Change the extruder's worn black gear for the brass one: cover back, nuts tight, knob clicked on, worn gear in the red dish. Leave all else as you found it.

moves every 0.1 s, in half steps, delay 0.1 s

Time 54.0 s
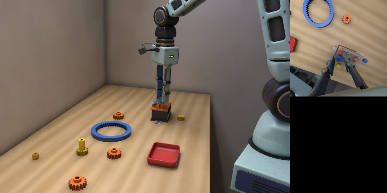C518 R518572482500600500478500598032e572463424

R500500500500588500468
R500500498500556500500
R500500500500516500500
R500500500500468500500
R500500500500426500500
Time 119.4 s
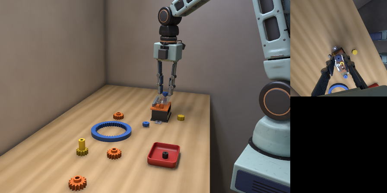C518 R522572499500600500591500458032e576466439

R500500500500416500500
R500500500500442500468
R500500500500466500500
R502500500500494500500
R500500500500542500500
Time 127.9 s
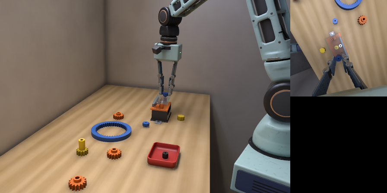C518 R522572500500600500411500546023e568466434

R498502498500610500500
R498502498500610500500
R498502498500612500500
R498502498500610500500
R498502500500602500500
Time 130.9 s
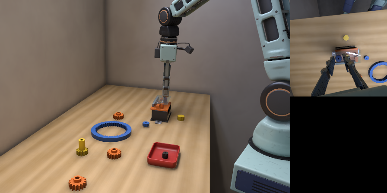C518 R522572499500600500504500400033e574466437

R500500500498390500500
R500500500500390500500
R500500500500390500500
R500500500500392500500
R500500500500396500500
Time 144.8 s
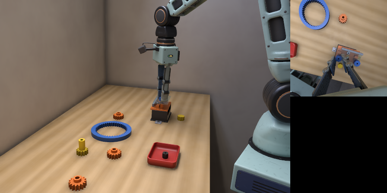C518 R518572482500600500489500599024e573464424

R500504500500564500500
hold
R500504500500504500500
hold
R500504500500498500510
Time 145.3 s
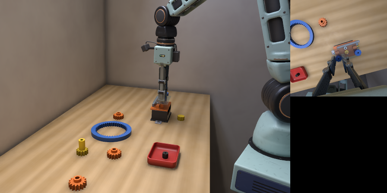C518 R518572482500600500527500596024e572464423

R500504500500480500508
R500504500500456500500
R500500500500426500500
R500498500500402500500
R500498500500392500500
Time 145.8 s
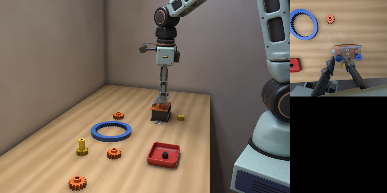C518 R518572482500600500486500599032e573464424

R500500500500388500500
R500500500500390500500
R500500500500390500500
R500500500500388500500
R500500500498388500500
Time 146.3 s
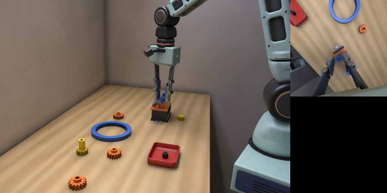C518 R518572482500600500407500537032e575463426

R500500500498390500500
R498500500500390500500
R500500500500390500500
R500500500500388500500
R500500500500390500500
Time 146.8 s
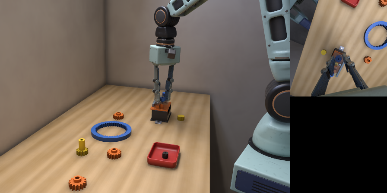C518 R518572482500600500421500438032e576463427

R500498498500390500500
R500500500500390500500
R500500502500390498500
R500500500500388498500
R500500500500390500500
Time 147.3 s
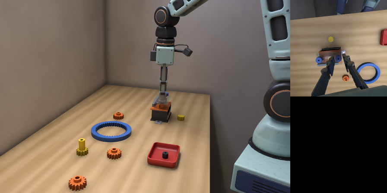C518 R518572482500600500504500400032e576463428

R500500500500388500500
R500500500500390500500
R500500500500390500500
R500500500500390500500
R500500500500390500500
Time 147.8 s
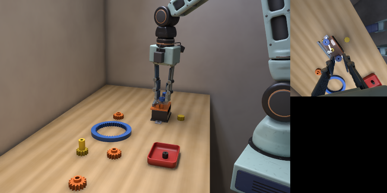C518 R518572481500600500593500463032e578463429

R500500500500394498500
R500498500500414498500
R500500500498442500468
R500500500498466500500
R500500500500494500500
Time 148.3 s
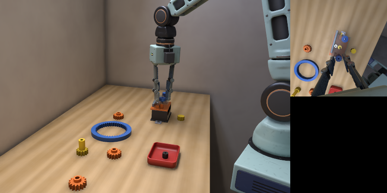C518 R518572481500600500594500535032e578463430

R500500498500542500500
R500500500500586500500
R500500500500606500500
R500500500502612500500
R500500500502610500500
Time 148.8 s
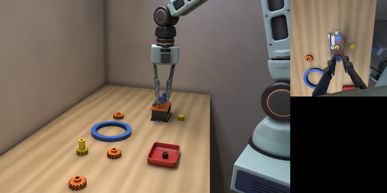C518 R518572482500600500599500488024e578463430

R500500500502610502500
R500500500502610502500
R500500500502612500500
R500500500502612500500
R500500500502612500500
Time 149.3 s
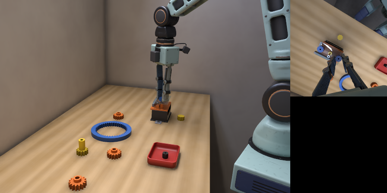C518 R518572482500600500530500405024e577463429

R500500500502610500500
R500500500502610500500
R500500500502610500500
R500500500502612500500e493500489
R500500500502612500500
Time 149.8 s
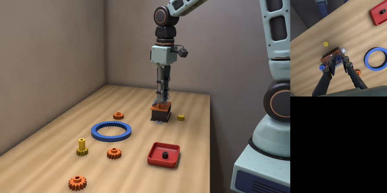C518 R518572482500600499441499419024e576463428

R500500500502612500500
R500500500502610500500
R500500500500610500500
R500500500500610500500
R500500500500610500500
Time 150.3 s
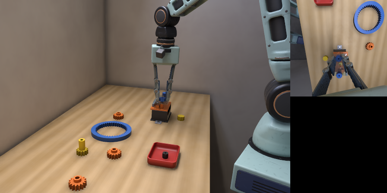C518 R518572482500600500401500511024e575463426

R500502500500610500500
R500502500500612500500
R500502500500612500500
R500502500500610500500
R500502500500610500500
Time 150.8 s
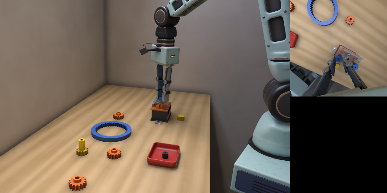C518 R518572482500600500459500591024e574463425

R500502500500602500500
R500502500500564500500
hold
hold
R500502500500500500500
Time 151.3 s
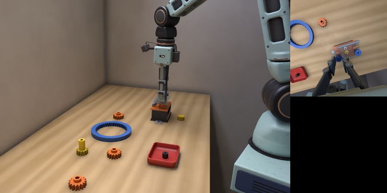C518 R518572482500600500528500596024e573464424

hold
R500502500500496500510
R500502500500478500508
R500500500500454500500
R500498500500424500500
R500500500500402500500
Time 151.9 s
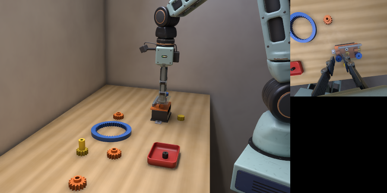C518 R518572482500600500495500600032e573464424

R500500500500392500500
R500500500500390500500
R500500500500390500500
R500500500500390500500
R500500500500390500500
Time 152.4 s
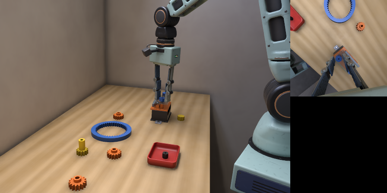C518 R518572482500600500417500556032e574463426

R500500500500388500500
R500500500500390500500
R500500500500388500500
R500500500500390498500
R500500500500390498500
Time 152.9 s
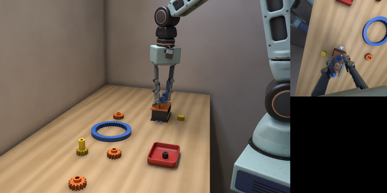C518 R518572482500600500410500456032e576463427

R500500500498388500500
R500500500498388500500
R500500500500390500500
R500500500500390500500
R500500500500388500500
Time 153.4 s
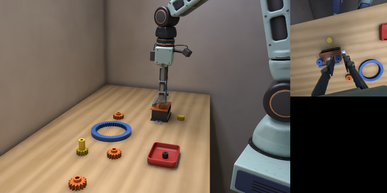C518 R518572481500600500493500400032e577463428

R498500500500390500500
R500500500500388500500
R500498500500388498500
R500500500500390498500
R500500500500390500500
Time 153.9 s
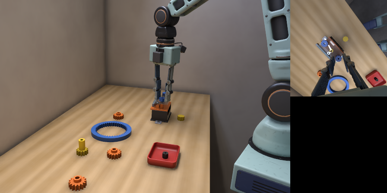C518 R518572481500600500583500444032e578463429

R500500500500390500500
R500500500500394500500
R500500500500414500500
R500500500500440500468
R500500500500466500500
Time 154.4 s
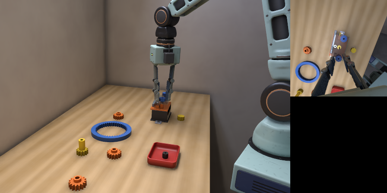C518 R518572481500600500595500531031e579463430

R500500500500494500500
R498500500500542500500
R498500500500586500500
R500500502500608502500
R500500502500610502500
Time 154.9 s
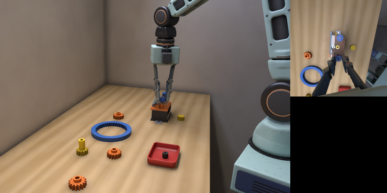C518 R518572481500600500600500499023e578463430

R500500500500610500500
R500500500500610500500
R500500500502612500500
R502500500502612500500e493500489
R502500500502612500500
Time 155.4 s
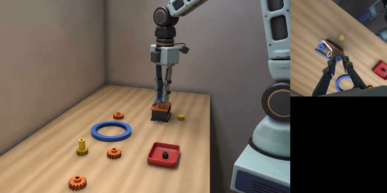C518 R518572481500600500540500408023e577463428

R502500500502612500500
R502500500502612500500
R502500500502610500500
R502500498502610500500
R502500498502612500500
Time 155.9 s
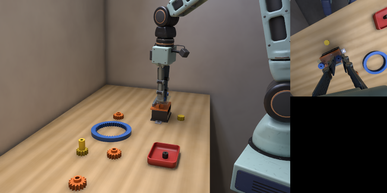C518 R518572482500600499450500414023e576463428

R502500498502610500500
R500500498500610500500
R500500498500612500500
R500500498500610500500
R500500498500610500500
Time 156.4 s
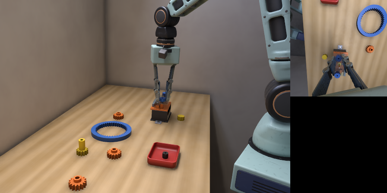C518 R518572482500600500401500511023e575463426

R500500498500612500500
R500500498500610500500
R500500498500610500500
R498502498500610500500
R498502498500610500500
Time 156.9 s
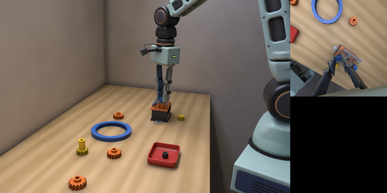C518 R518572482500600500459500591023e574463425

R498502500500612500500e489500488
R498502500500602500500
R498502500500564500500
hold
hold
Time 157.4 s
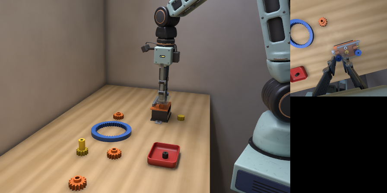C518 R518572482500600500528500596023e572464423

hold
R498502500500478500510
R498502500500452500509
R498502500500422500500
R500500502500400500500
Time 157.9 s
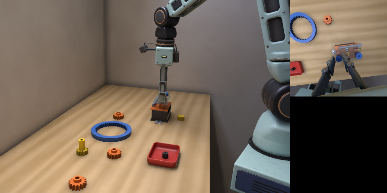C518 R518573482500600500495500600032e572464424

R500498500500390500500
R500498500500390500500
R502500500500390500500
R500500500500390500500
R500500500500390500500
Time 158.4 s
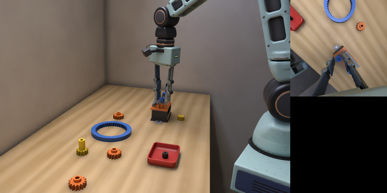C518 R518572481500600500412500547032e574463426

R500500500498390500500
R500500500498390500500
R500500500500390500500
R500500500500390500500
R500500500500390500500
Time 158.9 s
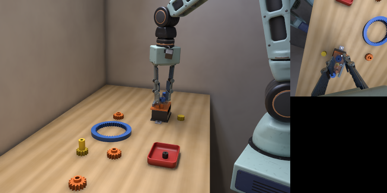C518 R518572481500600500415500447032e575463427

R500500502500388500500
R500500500500388500500
R500500500500388500500
R500500500500390498500
R500500500500390498500
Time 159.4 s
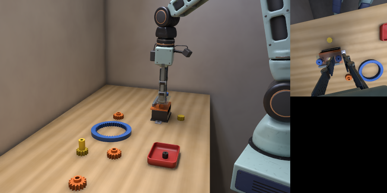C518 R518572482500600500504500400032e577463428

R498500500498390500500
R500500500498390500500
R500500500500390500500
R500500500500390500500
R500500500500388500500
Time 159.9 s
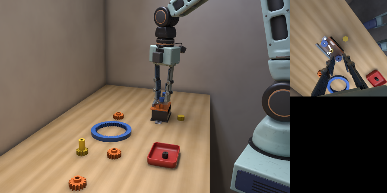C518 R518572481500600500583500444032e577463429

R500500500500390500500
R500500498500394500500
R500500500500414500500
R500500500500440500468
R500500500500466500500
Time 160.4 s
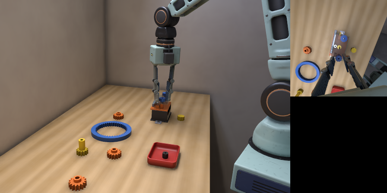C518 R518572481500600500594500535030e578463430

R500500500500492500500
R500500500500542500500
R500500500500588500500
R500500500500606500500
R500500500500610500500
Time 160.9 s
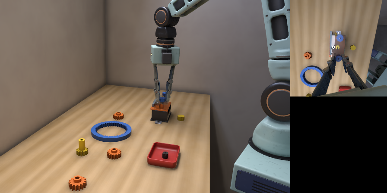C518 R518572481500600500599500489023e578463430

R500500500500612500500
R500500500502610500500
R500500500502610500500
R500500500500612500500
R500500500500610502500
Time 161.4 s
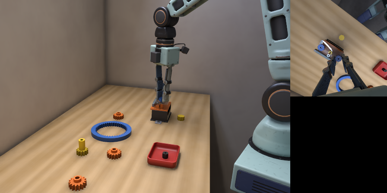C518 R518572481501600500549500413023e577463429

R500500500502610502500
R500500500502612500500
R502500500502612500500
R502500500502610500500e493500489
R502500498502610500500
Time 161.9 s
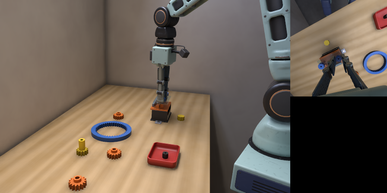C518 R518572482500600500449500414023e576463428

R500500498500610500500
R500500498500612500500
R500500498500610500500
R500500498500612500500
R500500498500610500500
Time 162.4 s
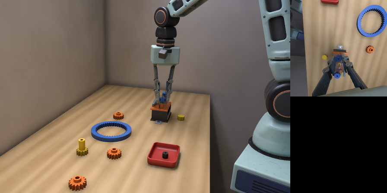C518 R518572482500600500401500511023e575463426

R500500498500610500500
R500500498500610500500
R500500498500612500500
R500500500500612500500
R500500500500612500500
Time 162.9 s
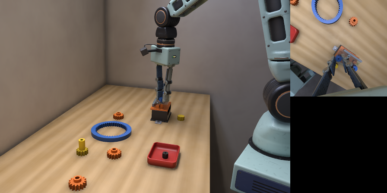C518 R518572482500600500451500587023e574463425

R500500500500608500500
R500500500500600500500
R500500500500562500500
R500500500500522500500
hold
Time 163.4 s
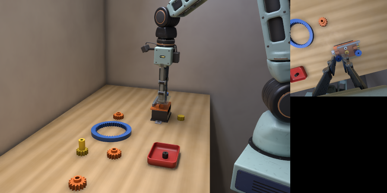C518 R518572482500600500528500596023e573463424

hold
R500500500500482500510
R500500500500460500509
R500500500500430500500
R500500500500404500500
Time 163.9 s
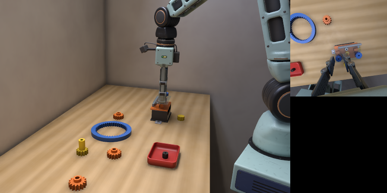C518 R518572482500600500507500600033e573463424

R500500500500392500500
R500500500500390500500
R500500500500390500500
R500500500500392500500
R500500500500392500500
